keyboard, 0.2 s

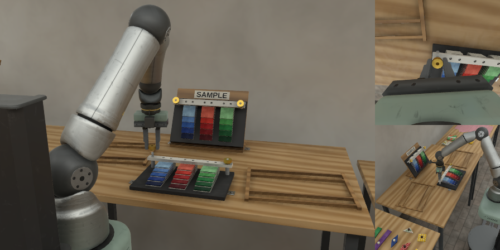R -127 439 1246, 0 100 0, 100 0 -6, 27. Base. Camera 533, 0 28 96, 100 1 0

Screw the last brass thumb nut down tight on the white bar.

> f7 w1 x9
